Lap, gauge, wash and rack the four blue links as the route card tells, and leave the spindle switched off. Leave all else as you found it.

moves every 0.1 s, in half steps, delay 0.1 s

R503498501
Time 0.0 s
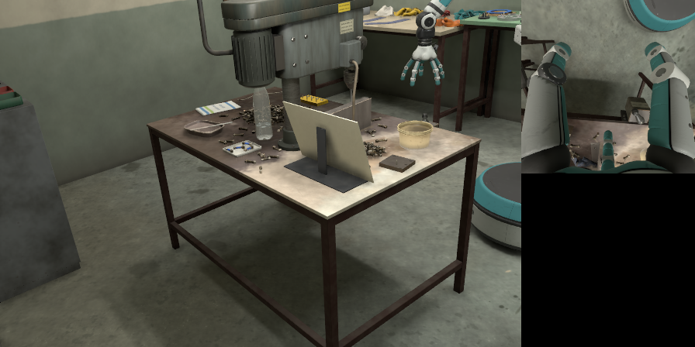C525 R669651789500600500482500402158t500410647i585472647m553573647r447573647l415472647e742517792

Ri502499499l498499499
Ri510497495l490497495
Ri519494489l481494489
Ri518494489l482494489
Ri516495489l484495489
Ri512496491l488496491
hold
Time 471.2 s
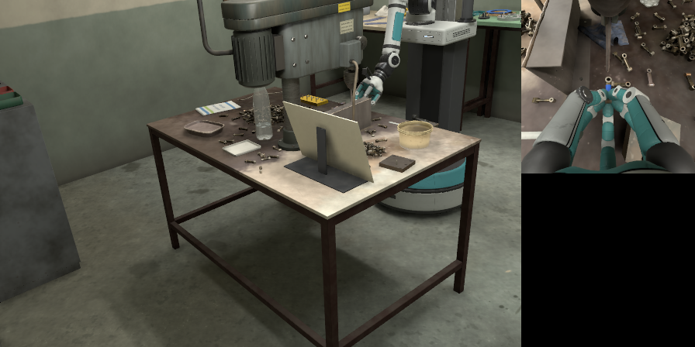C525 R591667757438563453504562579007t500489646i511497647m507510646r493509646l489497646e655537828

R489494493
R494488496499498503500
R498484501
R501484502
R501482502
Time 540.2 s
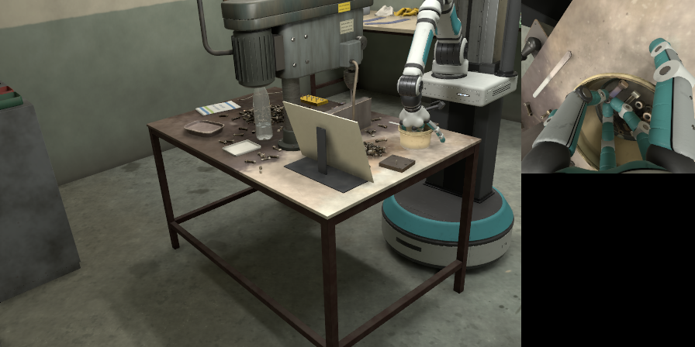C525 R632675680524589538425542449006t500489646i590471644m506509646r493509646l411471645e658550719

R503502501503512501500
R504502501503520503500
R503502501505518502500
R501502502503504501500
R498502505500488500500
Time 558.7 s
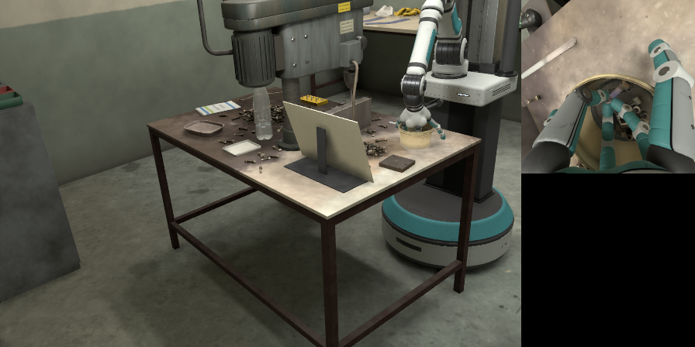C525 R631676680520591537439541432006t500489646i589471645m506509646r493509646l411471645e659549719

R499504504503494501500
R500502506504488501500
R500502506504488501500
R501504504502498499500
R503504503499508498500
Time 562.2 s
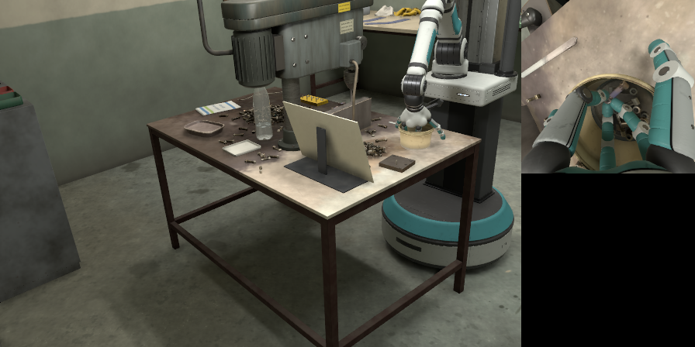C525 R631676680518591538441541431006t500489646i589471645m505510646r493509646l411471645e659549719

R501504504502498499500
R503504503499506498500
R504504501497510499500
R504504501497512499500
R503502503500504500500
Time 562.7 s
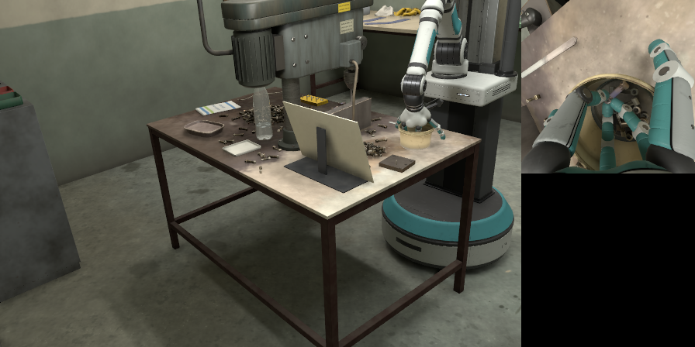C525 R631676679519591537439541432006t500489646i589471645m505510646r493509646l411471645e659549719

R500502506503494501500
R500502506504488501500
R500502506504488501500
R501502504502498499500
R503504503499506498500
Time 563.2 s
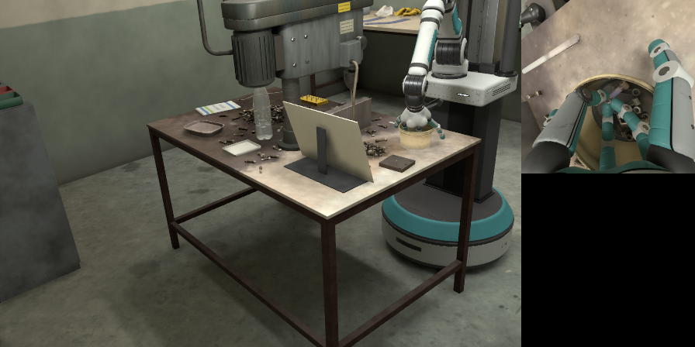C525 R631675680517590540443542429006t500489646i589471645m505510646r493509646l411471645e660549719

R503504503500506500500
hold
hold
hold
hold
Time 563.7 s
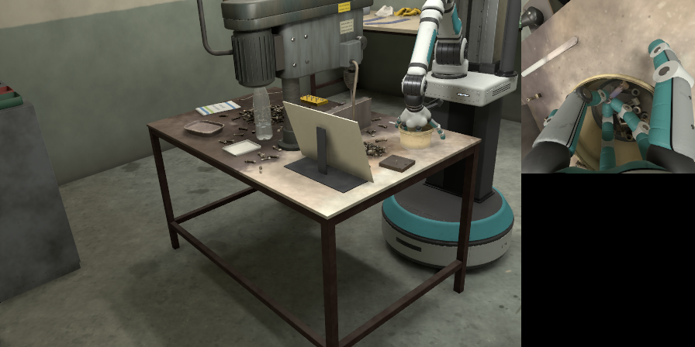C525 R631676680518590539441541431006t500489646i589471645m505510646r493509646l411471645e659549719

R501502504500502500500
R503504501497506499500
R503504501497510499500
R501502504500502500500
R499502504503494501500
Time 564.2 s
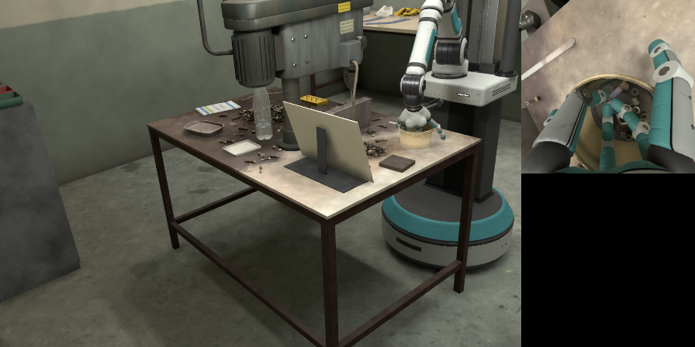C525 R631676679520591537438541433006t500489646i589471645m505510646r493509646l411471645e659549719

R500502506504490501500
R500502506504488501500
R502502506502496499500
R503504503499506498500
R504504501497512499500
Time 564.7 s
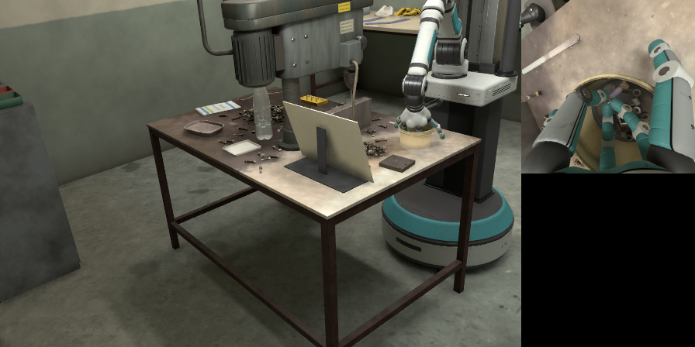C525 R631676680518590539442542430006t500489646i589471645m505510646r493509646l411471645e659549719

R504504501497512499500
R503502503500502500500
R499502504503494501500
R499500504
R499494504499498503500
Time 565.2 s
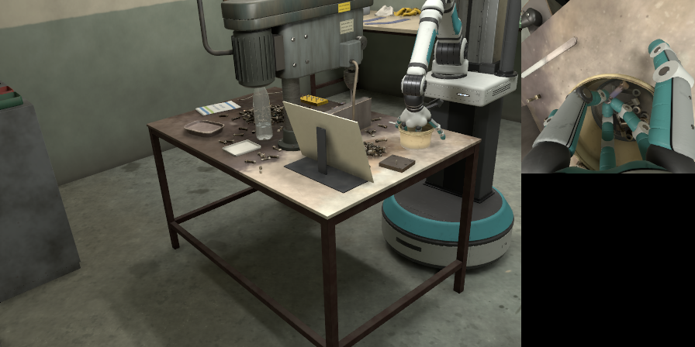C525 R631676680519591538440541431006t500489646i589471645m505510646r493509646l411471645e659549719

R499484504497498503500
R501472502493498504500
R499462496484500508500
R497454492476500510500
R494446489467500515500
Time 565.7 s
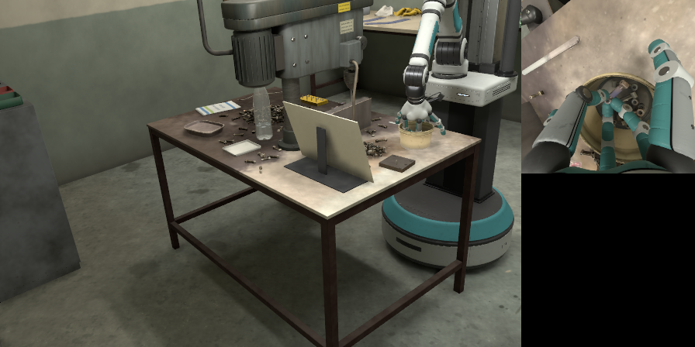C525 R631671679515594532439534428006t500489646i589471645m505510646r493509646l411471645e663544724

R493444485460500518500
R494454489463500517500
R496468493473500513500
R497484497485500507500
hold
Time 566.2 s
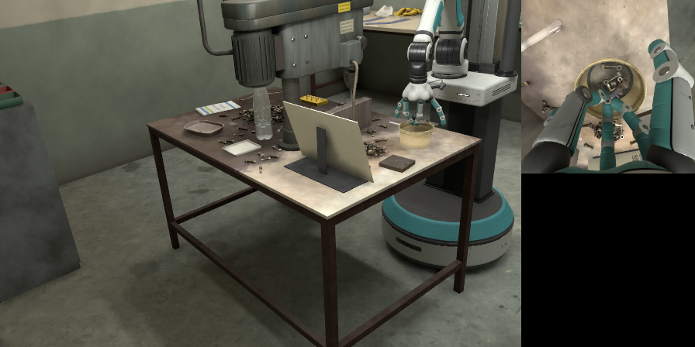C525 R629658675500600501437500423006t500489646i589471645m505510646r493509646l411471645e673534741

hold
R501498502
hold
R501498502
hold
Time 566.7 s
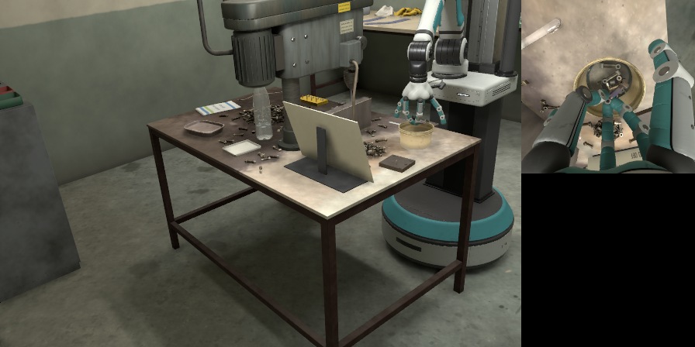C525 R629658675500600500437500423006t500489646i589471645m505510646r493509646l411471645e673533742

hold
hold
hold
hold
hold
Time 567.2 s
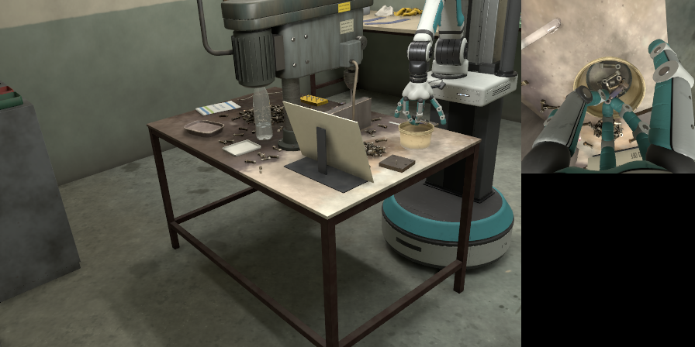C525 R629658674500600500437500423006t500489646i589471645m505510646r493509646l411471645e673533742

hold
hold
hold
hold
hold
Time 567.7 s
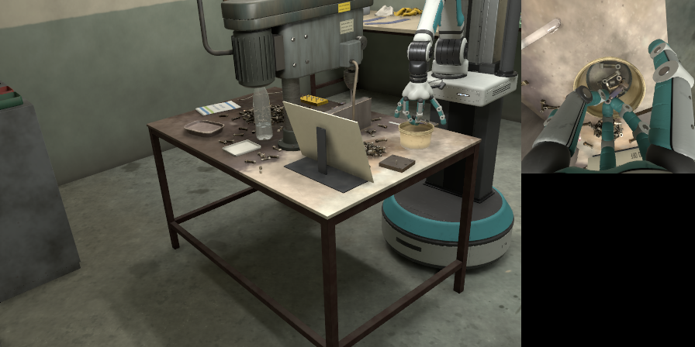C525 R629658674500600500437500423006t500489646i589471645m505510646r493509646l411471645e673533742

hold
hold
hold
hold
hold
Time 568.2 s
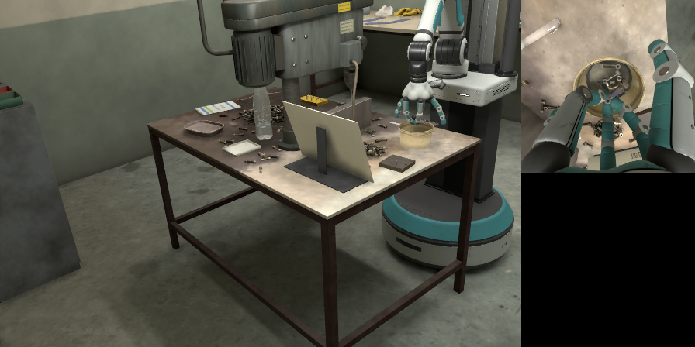C525 R629658674500600500437500423006t500489646i589471645m505510646r493509646l411471645e673533742

hold
hold
hold
hold
hold
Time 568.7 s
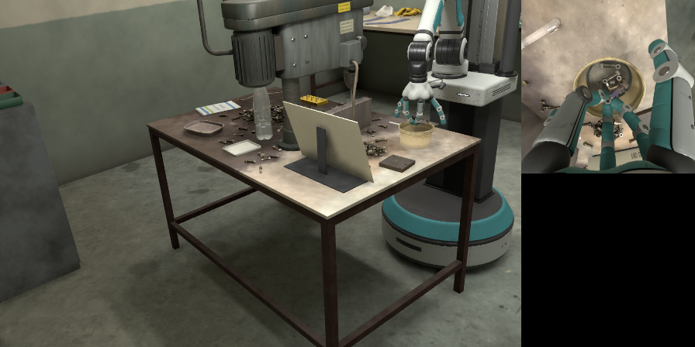C525 R629658674500600500437500423006t500489646i589471645m505510646r493509646l411471645e673533742

hold
hold
hold
hold
hold
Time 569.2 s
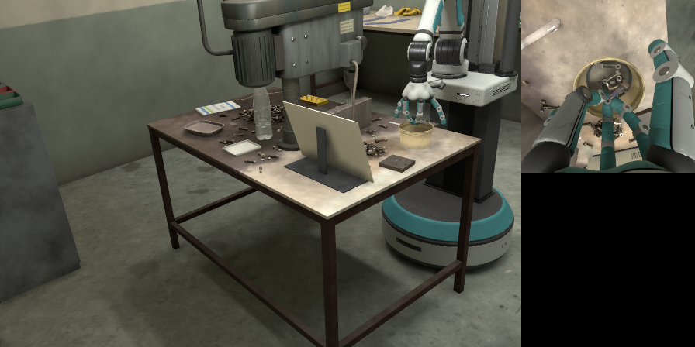C525 R629658674500600500437500423006t500489646i589471645m505510646r493509646l411471645e673533742

hold
hold
hold
hold
hold
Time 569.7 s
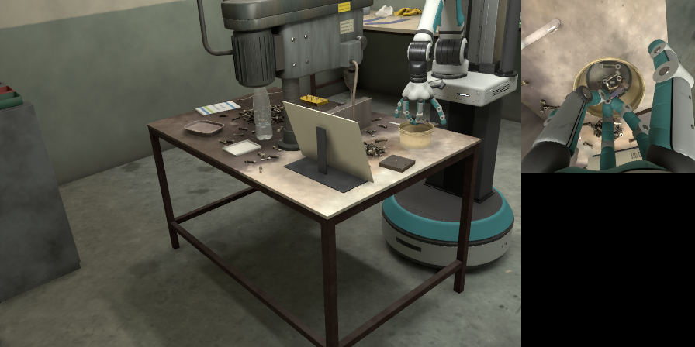C525 R629658674500600500437500423006t500489646i589471645m505510646r493509646l411471645e673533742

hold
hold
hold
hold
hold
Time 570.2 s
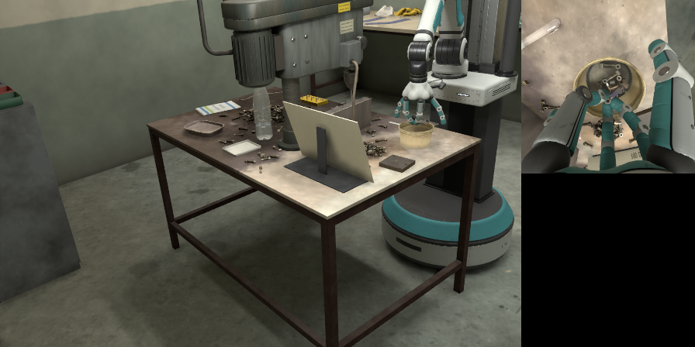C525 R629658674500600500437500423006t500489646i589471645m505510646r493509646l411471645e673533742

hold
hold
hold
hold
hold
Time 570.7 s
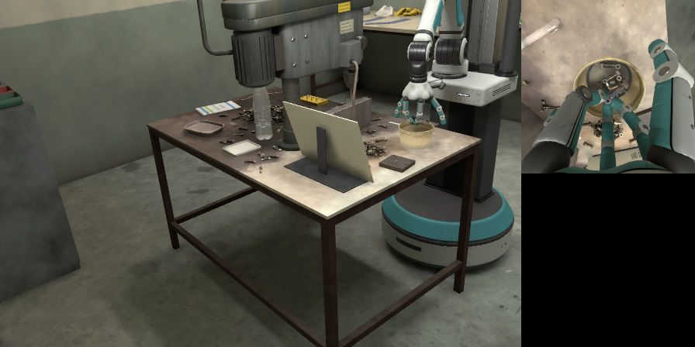C525 R629658674500600500437500423006t500489646i589471645m505510646r493509646l411471645e673533742

hold
hold
hold
hold
hold
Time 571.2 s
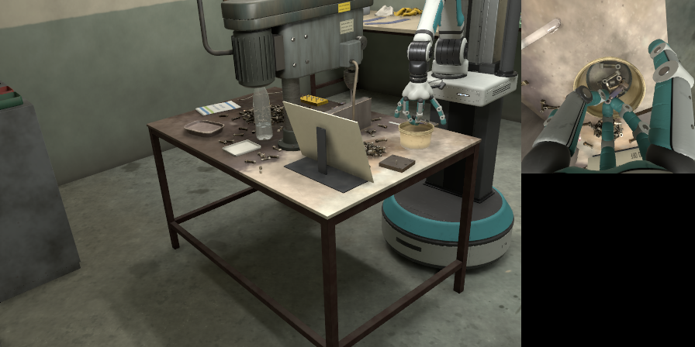C525 R629658674500600500437500423006t500489646i589471645m505510646r493509646l411471645e673533742

hold
R501498502500480500500
R501498502500456500500
R501498502500430500500
R501498502500410500500
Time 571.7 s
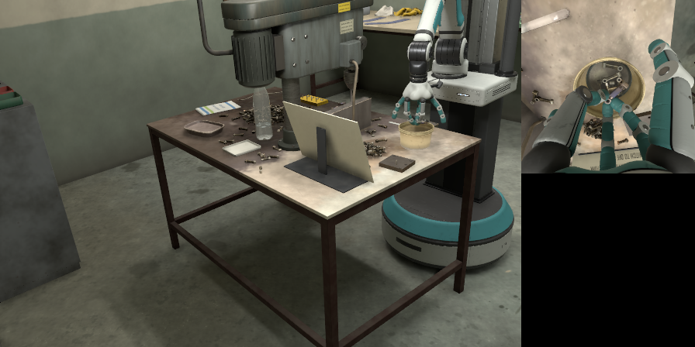C525 R629658674500600500456500410006t500489646i589471645m505510646r493509646l411471645e673533742

R501498502500400500500
R501498502500398500500
R501498502500398500500
R501498502500398500500
R501498502500398500500
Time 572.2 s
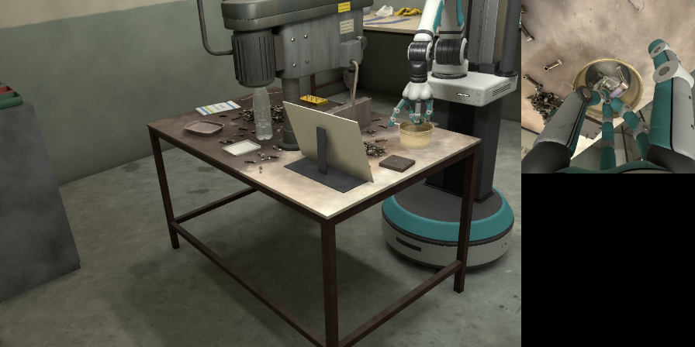C525 R629658674500600500548500412006t500489646i589471645m505510646r493509646l411471645e673533742

R501498502500398500500
R501498502500398500500
R501498502500398500500
R501498502500400500500
R503502501499404496500
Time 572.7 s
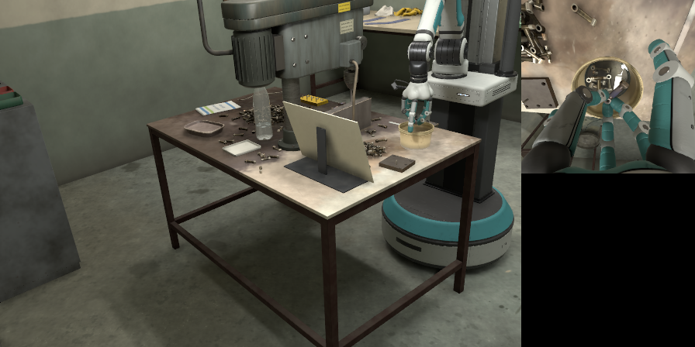C525 R629658674500600500600500491006t500489646i589471645m505510646r493509646l411471645e673533742

R506514504499422484500
R509526508503446472500
R511538507506472462500
R513548506510492461500
R511546507509500470500
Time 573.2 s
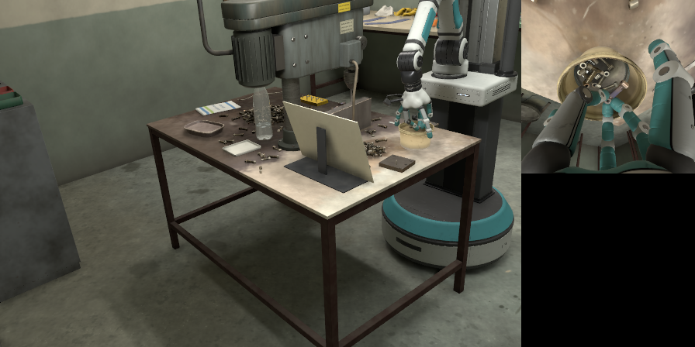C525 R632665675523597506588477542006t500489646i589471645m505510646r493509646l411471645e666537735

R508540506507500478500
R504530505504500488500
R501524504504500494500
R503516503500500494500
R503510501495500491500
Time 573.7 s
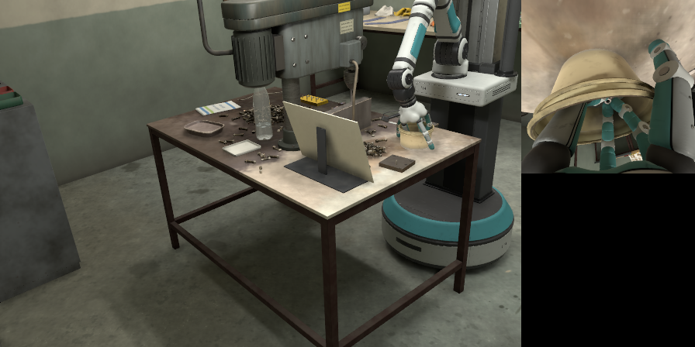C525 R634674676537592512583462540006t500489646i589471645m505510646r493509646l411471645e657546726

hold
R501506504499502496500
hold
hold
hold
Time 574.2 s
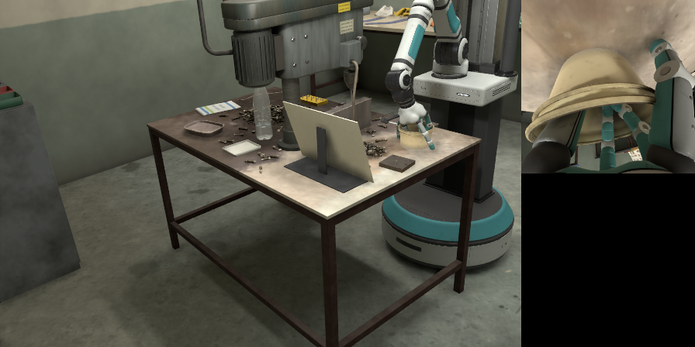C525 R634675676539591510583460540006t500489646i590472644m505509646r493509646l411471645e656546726

hold
hold
hold
hold
hold
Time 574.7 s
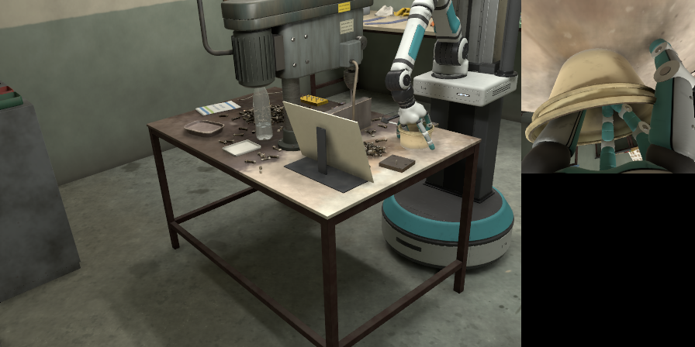C525 R634675676539591510583460540006t500489646i590472644m505509646r493509646l411471645e656546726

hold
hold
hold
hold
hold
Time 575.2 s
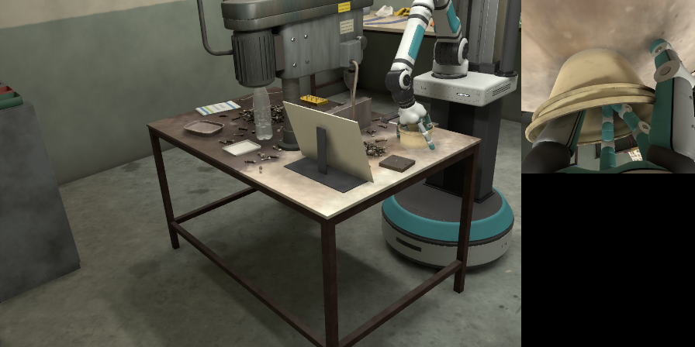C525 R634675676539591510583460540006t500489646i590472644m505509646r493509646l411471645e656546726

hold
hold
hold
hold
R501508504
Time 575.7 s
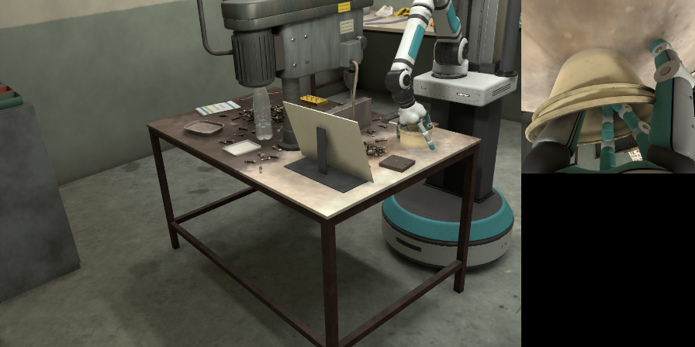C525 R634675676539591510583460540006t500489646i590472644m505509646r493509646l411471645e656546726

R501510504499498496500
R500512506499490496500
R500510506499484496500
R501510504501496496500
R504510501500514494500
